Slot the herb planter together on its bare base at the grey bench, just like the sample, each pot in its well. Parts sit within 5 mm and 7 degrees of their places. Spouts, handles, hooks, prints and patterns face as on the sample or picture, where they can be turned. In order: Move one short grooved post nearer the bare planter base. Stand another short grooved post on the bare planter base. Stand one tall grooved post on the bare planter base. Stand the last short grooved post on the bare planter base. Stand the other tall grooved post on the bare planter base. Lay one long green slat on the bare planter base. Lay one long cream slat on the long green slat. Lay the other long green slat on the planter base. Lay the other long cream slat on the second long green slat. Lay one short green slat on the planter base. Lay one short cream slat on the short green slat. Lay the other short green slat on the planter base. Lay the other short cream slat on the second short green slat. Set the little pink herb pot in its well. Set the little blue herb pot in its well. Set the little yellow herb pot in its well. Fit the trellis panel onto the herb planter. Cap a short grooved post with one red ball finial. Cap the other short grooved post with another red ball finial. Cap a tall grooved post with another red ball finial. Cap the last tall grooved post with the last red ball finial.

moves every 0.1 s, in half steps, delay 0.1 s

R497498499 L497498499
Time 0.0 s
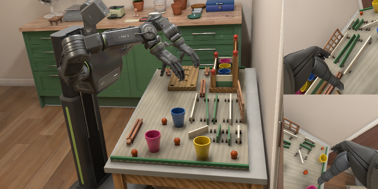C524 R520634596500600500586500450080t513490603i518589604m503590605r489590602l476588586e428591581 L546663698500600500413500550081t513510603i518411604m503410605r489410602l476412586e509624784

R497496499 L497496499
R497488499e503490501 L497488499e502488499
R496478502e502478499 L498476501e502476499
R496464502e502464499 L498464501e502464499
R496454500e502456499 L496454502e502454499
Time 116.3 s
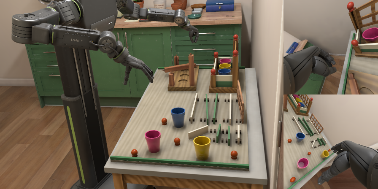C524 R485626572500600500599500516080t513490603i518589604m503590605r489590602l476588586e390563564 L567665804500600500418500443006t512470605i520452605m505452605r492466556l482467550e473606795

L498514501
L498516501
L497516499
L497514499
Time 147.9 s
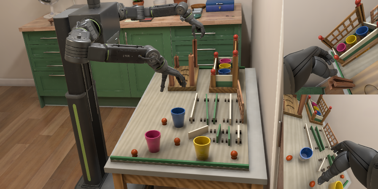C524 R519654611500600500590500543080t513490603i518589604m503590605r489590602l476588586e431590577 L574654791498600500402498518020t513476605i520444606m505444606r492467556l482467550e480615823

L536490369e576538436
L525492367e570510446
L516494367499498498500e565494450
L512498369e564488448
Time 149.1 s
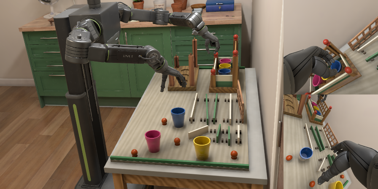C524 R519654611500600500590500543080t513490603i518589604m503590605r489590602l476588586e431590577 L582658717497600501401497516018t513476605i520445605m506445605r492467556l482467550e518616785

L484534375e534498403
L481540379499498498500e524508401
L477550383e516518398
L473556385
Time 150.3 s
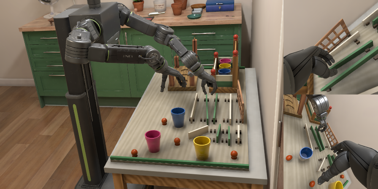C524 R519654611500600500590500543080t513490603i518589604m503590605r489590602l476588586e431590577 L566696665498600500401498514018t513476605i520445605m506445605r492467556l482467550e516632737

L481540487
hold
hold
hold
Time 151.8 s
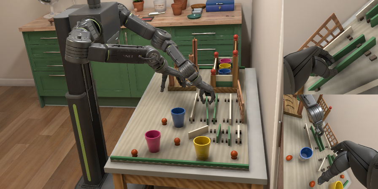C524 R519654611500600500590500543080t513490603i518589604m503590605r489590602l476588586e431590577 L565704663499600500401499513018t513476605i520445605m506445605r492467556l482467550e512635732

L499524503
L499510503
hold
hold
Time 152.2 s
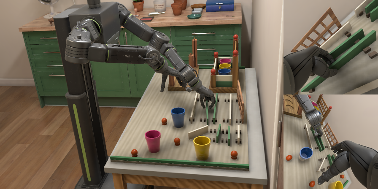C524 R519654611500600500590500543080t513490603i518589604m503590605r489590602l476588586e431590577 L565709663500600501401500513018t513476605i520445605m506445605r492467556l482467550e510637729

hold
Lt500493500i498509500m498509500
hold
Li498510499
hold
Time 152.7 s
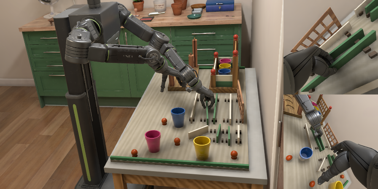C524 R519654611500600500590500543080t513490603i518589604m503590605r489590602l476588586e431590577 L565709663500600501401500513008t513472605i519451606m504452606r492467556l482467550e510637729

Lt500496499i499506498m500503499
Lt500494498i499508497m500504498
Lt500492497i499510496m500505498
Lt501490496i499511495
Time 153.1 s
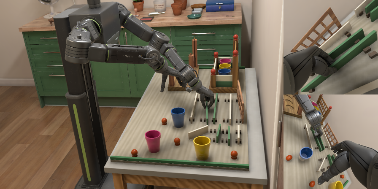C524 R519654611500600500590500543080t513490603i518589604m503590605r489590602l476588586e431590577 L565709663500600501401500513004t513472605i518455605m503454605r492467556l482467550e510637729

Lt501487495i499511495
Lt502484494m499503498
hold
hold
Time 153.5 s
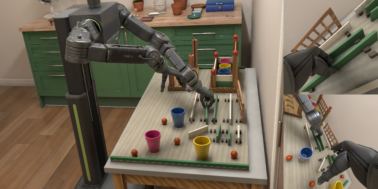C524 R519654611500600500590500543080t513490603i518589604m503590605r489590602l476588586e431590577 L565709663500600501401500513003t512472604i517456604m503455605r492467556l482467550e510637729

L497478503
L497460503
L499442503
L499442503
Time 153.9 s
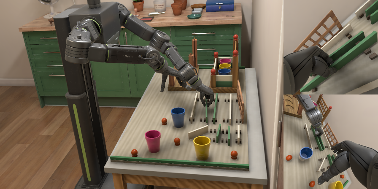C524 R519654611500600500590500543080t513490603i518589604m503590605r489590602l476588586e431590577 L565704663500600501401500513003t512472604i517456604m502455605r492467556l482467550e512636732

L498458501
L499478503
hold
hold
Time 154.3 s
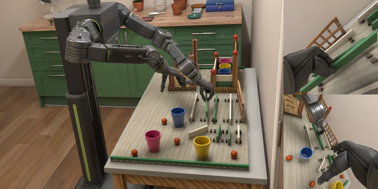C524 R519654611500600500590500543080t513490603i518589604m503590605r489590602l476588586e431590577 L565699663500600501401500513003t512472604i517456604m502455605r492467556l482467550e513634734

hold
L503478507
L513454514
L525422526
L533402538
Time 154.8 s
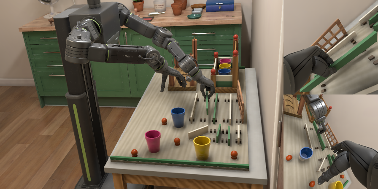C524 R519654611500600501590500543080t513490603i518589604m503590605r489590602l476588586e431590577 L566694664500600501401500513003t512472604i517456604m502455605r492467556l482467550e515633735

L535390548e535450552
L535390557501502502500
L534394568
L532400578e529434572
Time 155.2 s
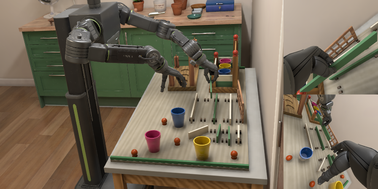C524 R519654611500600501590500543080t513490603i518589604m503590605r489590602l476588586e431590577 L574673674500600501401500514003t512472604i517456604m502455605r492467556l482467550e522623748

L528410589498502501500e528418584
L524418599e522406591
L520430610e508424598
L514438617501500502500e496444597
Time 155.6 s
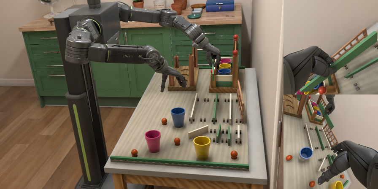C524 R519654611500600501590500543080t513490603i518589604m503590605r489590602l476588586e430590577 L579658690500600500401500515003t512472604i517456604m502455605r492467556l482467550e526609764

L510448621
L507456625
L502466627501502502500
L496472630
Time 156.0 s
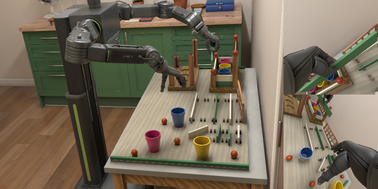C524 R519654611500600501590500543080t513490603i518589604m503590605r489590602l476588586e430590577 L580650711499600500401499515003t512472604i517456604m502455605r492467556l482467550e522604783

L490480630
L485484630e445484596
L480492628
L473496627499500503500
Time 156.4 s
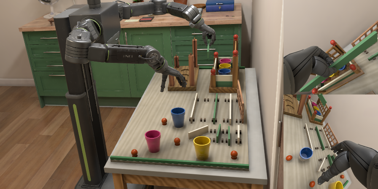C524 R519654611500600500590500543080t513490603i518589604m503590605r489590602l476588586e430590577 L579647734499600500401499516003t512472604i517456604m502455605r492467556l482467550e512601801

L462500623499502503500
L454502619
L440504614
L433506604
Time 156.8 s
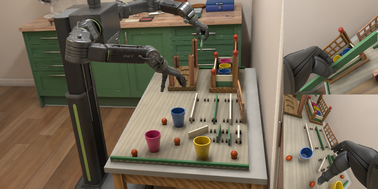C524 R519654611500600500590500543080t513490603i518589604m503590605r489590602l476588586e431590577 L571647756499600500401499517003t512472604i517456604m502455605r492467556l482467550e497600816

L437504582501500502500
L450504558
L469502532
hold
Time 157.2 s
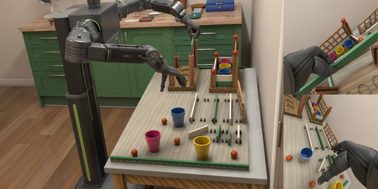C524 R519654611500600500590500543080t513490603i518589604m503590605r489590602l476588586e431590577 L562648768498600500401498517003t512472604i517456604m502455605r492467556l482467550e485598824

hold
hold
L498498501
L498500501
L497506499504500498500
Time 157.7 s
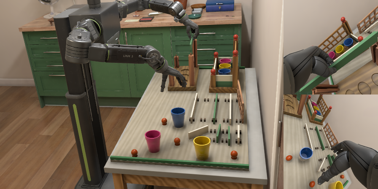C524 R519654611500600500590500543080t513490603i518589604m503590605r489590602l476588586e431590577 L562648768498600500401498517003t512472604i517456604m502455605r492467556l482467550e484598824

L499514498505502497500
L498520496508502498500
L500520496508500498500
L498516496508500498500
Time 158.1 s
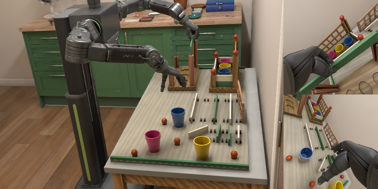C524 R519654611500600500590500543080t513490603i518589604m503590605r489590602l476588586e431590577 L562651768499600504402498517003t512472604i517456604m502455605r492467556l482467550e485599824

L497510497
L497506499504500498500
L497504499
L497504497
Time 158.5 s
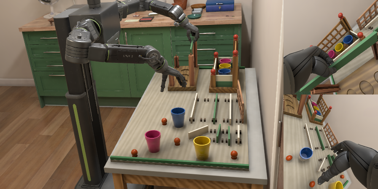C524 R519654611500600500590500543080t513490603i518589604m503590605r489590602l476588586e431590577 L562653768499600507401498517003t512472604i517456604m502455605r492467556l482467550e486600823

L497504495
L496504495498500501500
L497506499494500501500
L497506503492500502500
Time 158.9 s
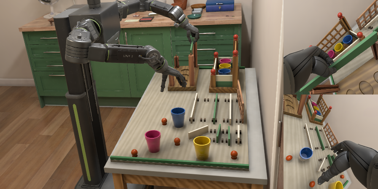C524 R519654611500600500590500543080t513490603i518589604m503590605r489590602l476588586e431590577 L562654767499600506401498517003t512472604i517456604m502455605r492467556l482467550e487600823

L498508505492500502500
L500506504494500501500
L499506503494500501500
L498506501
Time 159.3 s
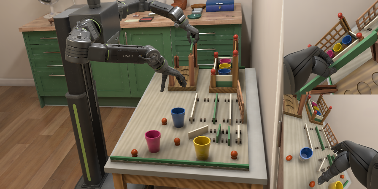C524 R519654611500600500590500543080t513490603i518589604m503590605r489590602l476588586e431590577 L562656768498600501401498517003t512472604i517456604m502455605r492467556l482467550e486600824

L496506502
L498504501
L500504500498500501500
L498506501
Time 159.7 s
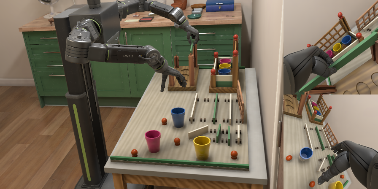C524 R519654611500600500590500543080t513490603i518589604m503590605r489590602l476588586e431590577 L562657768498600500402498517003t512472604i517456604m502455605r492467556l482467550e485600824

L496508502
hold
hold
hold
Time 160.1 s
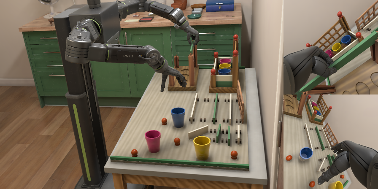C524 R519654611500600500590500543080t513490603i518589604m503590605r489590602l476588586e431590577 L562658768498600500402498517003t512471604i517456604m502455605r492467556l482467550e485600824

hold
hold
L497498499
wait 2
L497520499
L497542499
L497564499
L498572501t500497500i501500500m502499501
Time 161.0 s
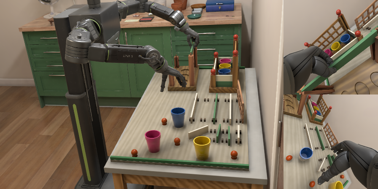C524 R519654611500600500590500543080t513490603i518589604m503590605r489590602l476588586e431590577 L562665768498600500401498517003t512472604i517456604m502455605r492467556l482467550e486602823

L497576499t501495500m503499501
L496574502t501492500i501501499m503499501
L496574500500498500500t502489498i500503498m503500500
L498576501t502487497i500505497m501501499
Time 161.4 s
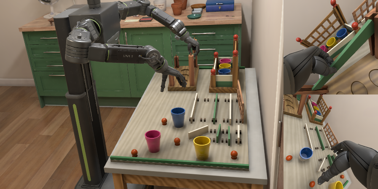C524 R519654611500600500590500543080t513490603i518589604m503590605r489590602l476588586e431590577 L561677768497600500402498517005t512471606i518454605m505453606r492467556l482467550e488605822

L498576501t502487495i499508497m499503498
L498576501
L496576500500500500500e523528478
L496574502t499500499i499504499m498503499
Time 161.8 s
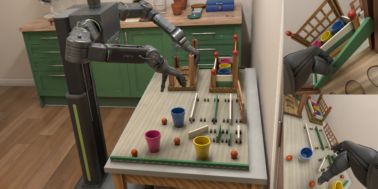C524 R519654611500600500590500543080t513490603i518589604m503590605r489590602l476588586e431590577 L561692768497600499401497516004t513470605i519454605m504453606r492467556l482467550e492611818

L498564501t499499499i498506499m498504499
L498550501i498508498m498505499
L496532502t500496498i498510496m499506498
Lt501492498m501505498
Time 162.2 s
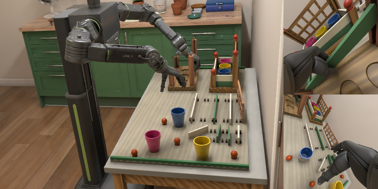C524 R519654611500600500590500543080t513490603i518589604m503590605r489590602l476588586e431590577 L562699768498600500401498516004t512473605i517458605m502455605r492466550l482467550e494614816

Lt501489497i500505496m502503498
hold
hold
L489526501497498499500t500496500i503497502m500497501
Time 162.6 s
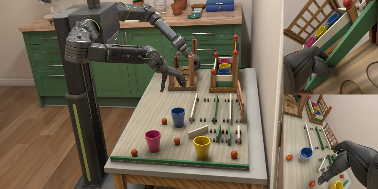C524 R519654611500600500590500543080t513490603i518589604m503590605r489590602l476588586e431590577 L562699768498600501401498517002t513472605i516459602m503456604r492465548l482467550e495614815

L489534501497498495500t500494500i503496503m500495502
L489540501t500491499i503496503m501494502
L489544501497500497500t501487497i501499501m500499500
Lt502484495i499501499m500502499
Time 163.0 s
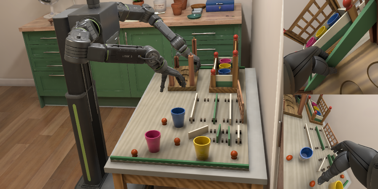C524 R519654611500600501590499543080t513490603i518589604m503590605r489590602l476588586e431590577 L563700768501600501401501517007t512473606i519455606m504451606r491465547l482467550e494615815

L502502504500500500500t502482493
hold
L503504503
Lt499496498
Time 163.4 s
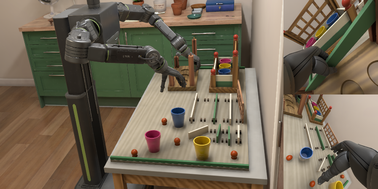C524 R519654611500600500590500543080t513490603i518589604m503590605r489590602l476588586e431590577 L562700768500600503402499518004t513472605i518456604m503454605r492466549l482467550e494615815

Lt498493497
R501500502 Lt499491497
L500512500497500499500t499487496
L500518496498500496500t500483495
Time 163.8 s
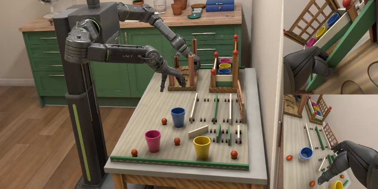C524 R519654611500600500590500543080t513490603i518589604m503590605r489590602l476588586e431590577 L563699768501600502401500517006t513473605i518456604m503454605r492466550l482467550e494615816

L500524496t500480494
L500528496497500497500
L498530496497500499500
Lt498494498
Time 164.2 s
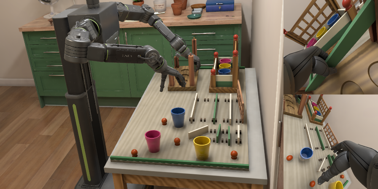C524 R518653611500600500590499543080t513490603i518589604m503590605r489590602l476588586e431590577 L563700768504600502402503518005t513472605i518456604m503454605r491465548l482467550e494616815

Lt498491497
Lt499488496
Lt500484495
Lt500482494r500501506
Lt500491498r500500503
Lt500501500r500500501
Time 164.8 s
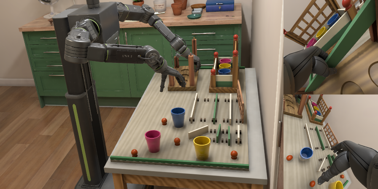C524 R519654611500600500590499543080t513490603i518589604m503590605r489590602l476588586e431590577 L563700768503600503402503518006t512473605i518456604m503454605r491465547l482467550e494616815

Lt500501500i500499500m500499500r500500502
Lt500501500i500498500m500498500r500500502
Lt500501499i500497500m500497500
Lt500502499i500496500m499496500
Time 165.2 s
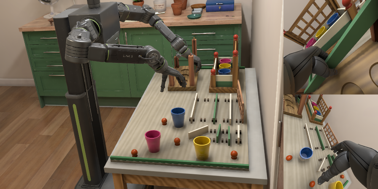C524 R519654611500600500590500543080t513490603i518589604m503590605r489590602l476588586e431590577 L564701768503600502402502518010t512477606i518455604m503453605r491464544l482467550e495616815

Lt500502499i500496500m499496500r501500504
Lt500502500r501500505
Lt500501500r501500506
Lt500499500
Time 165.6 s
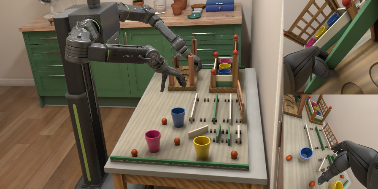C524 R519654611500600500590500543080t513490603i518589604m503590605r489590602l476588586e431590577 L564701768503600502402502518018t512479605i518450604m502448605r491464545l482467550e495616815

Lt500499500r501500507
hold
Lr501500507
Lr500500508
hold
Lt500501500i500498500m500498500r500500509
L493508494t500502500i501494501m501495500r501500510
L495484494t500501500i501493501m502495500r501500515
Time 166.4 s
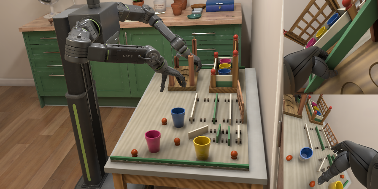C524 R519654611500600500590500543080t513490603i518589604m503590605r489590602l476588586e431590577 L563700768503600502402503518018t512479605i518449604m502447605r491465546l482467550e494616815

L510456478i501495501
L531430457t501499500i501497500m502498500r500500514
L545414431498502501500r499500504
L547410412t502492499r499501497
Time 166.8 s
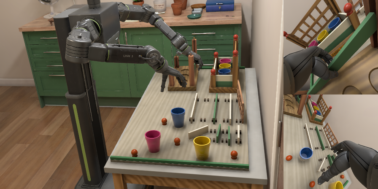C524 R519654611500600500590500543080t513490603i518589604m503590605r489590602l476588586e431590577 L565695764502600502402502517031t511486605i519443605m505443605r492465560l482467550e495614815

L543420392t503483498e559492451
L536434382t503479498r500501495e564496439
L524450372500502500500t505481497r500500498
L511460371t501497500r500500498
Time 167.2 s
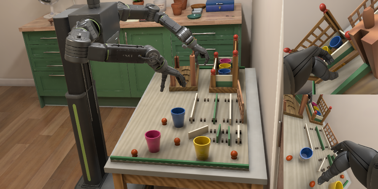C524 R519654611500600500590500543080t513490603i518589604m503590605r489590602l476588586e431590577 L573680744502600501402502518022t513477604i519442605m505442605r491466557l482467550e507613804

L499470368498502501500t500503501
L490478370t499505501
L485490368498502501500e547516407
L481500368e542516401
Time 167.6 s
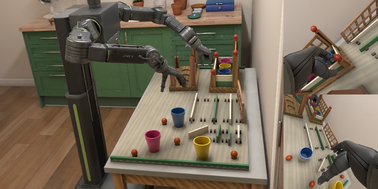C524 R519654611500600500590500543080t513490603i518589604m503590605r489590602l476588586e431590577 L574675724501600501402501519023t513477604i519442605m505442605r491466556l482467550e514615794

L475510370e535518400
L468520374498502501500
L461530377
L454538382
